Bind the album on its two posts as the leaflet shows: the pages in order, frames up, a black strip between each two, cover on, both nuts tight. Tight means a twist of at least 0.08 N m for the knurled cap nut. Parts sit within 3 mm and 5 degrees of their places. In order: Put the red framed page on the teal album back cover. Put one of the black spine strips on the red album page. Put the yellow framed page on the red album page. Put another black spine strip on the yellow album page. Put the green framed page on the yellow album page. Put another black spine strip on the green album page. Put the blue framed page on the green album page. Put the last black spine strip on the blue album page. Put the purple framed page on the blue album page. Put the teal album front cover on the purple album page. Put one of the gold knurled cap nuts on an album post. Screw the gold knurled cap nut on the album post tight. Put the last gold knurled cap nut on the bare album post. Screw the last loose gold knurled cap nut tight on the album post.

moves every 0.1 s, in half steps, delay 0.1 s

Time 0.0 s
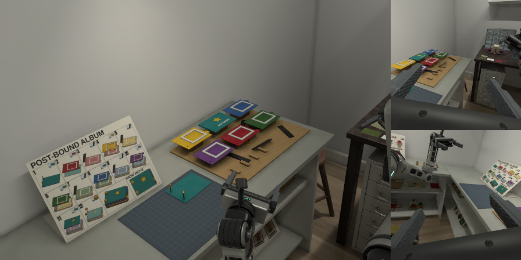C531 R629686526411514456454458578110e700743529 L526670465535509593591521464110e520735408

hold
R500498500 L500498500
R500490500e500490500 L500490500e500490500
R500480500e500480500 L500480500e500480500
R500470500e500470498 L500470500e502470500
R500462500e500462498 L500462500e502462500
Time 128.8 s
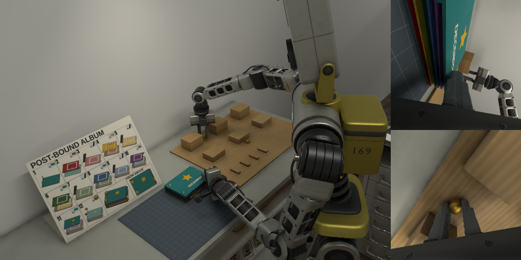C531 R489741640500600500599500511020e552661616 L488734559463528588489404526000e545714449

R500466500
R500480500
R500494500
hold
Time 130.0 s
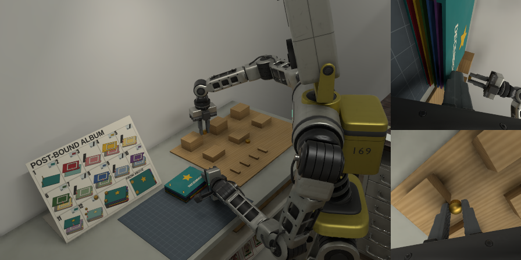C531 R490729629500600500592500538020e559654621 L488734559463528588489404526000e545714449

R469494424500464500500
R467494424500464500500e466498486
R467494424500462500500e464498484
R467496424498462500500e460502480
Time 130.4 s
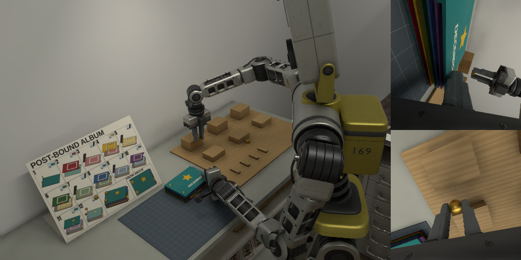C531 R483727610500600501576500565020e554654619 L488734559463528588489404526000e545714449

R467496424500464498500
R467494424500464500500
R467496424500464500500
R467496426500464500500
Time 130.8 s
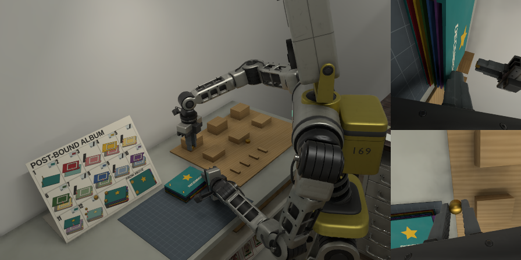C531 R476726594500600500555500583020e545655614 L488734559463528588489404526000e545714449

R467494426500464500500
R467494424500464500500
R467494424500464500500
R467494424500464500500e456496456
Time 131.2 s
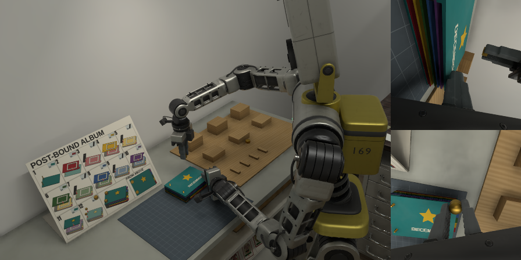C531 R469725577500600501530499595020e535656606 L488734559463528588489404526000e545714449

R467496424498462500500e456494452
R467496424498462500500
R469496426500464502500
R467494426500464502500
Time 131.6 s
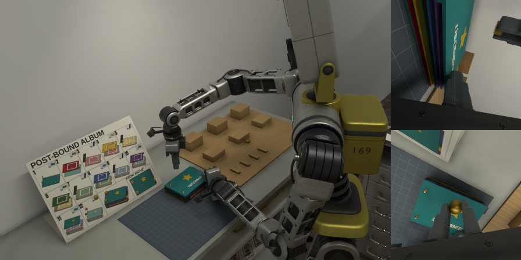C531 R462724561500600500502500600020e525655596 L488734559463528588489404526000e545714449

R469498430500466500500
R480512454500478500500
R492524480
R498518496500498500500
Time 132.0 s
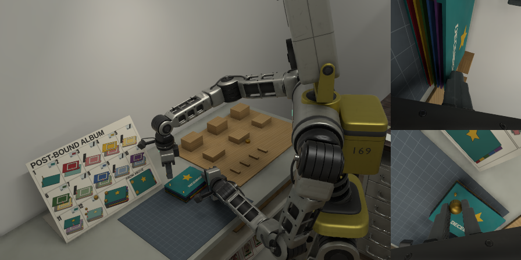C531 R456725548500600500482500598020e518657584 L488734559463528588489404526000e545714449

hold
hold
hold
R498516502
R498532504
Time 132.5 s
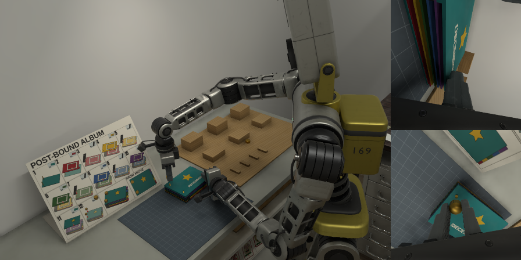C531 R456727548500600500481500598020e518658583 L488734559463528588489404526000e545714449

R498534502
R498524502
R498516502
R500512500
